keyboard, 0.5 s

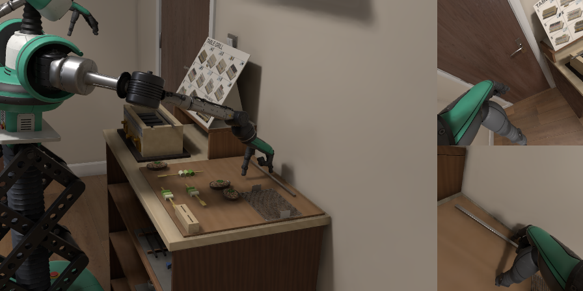R 163 672 1607, -3 100 0, 92 3 39, 60, tips 15 -4 125, 15 97 126, 7 44 74, -10 40 66, -21 39 59. L -573 336 2268, 0 100 0, -85 0 -53, 96, tips 15 12 123, 21 -106 124, 4 -106 125, -13 -107 122, -28 -104 102. Base. Camera 1525, 2 34 94, 100 -5 0

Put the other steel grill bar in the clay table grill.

R> d3 r3 w1 x8 thumb 0 7 -1 index 0 -7 -2
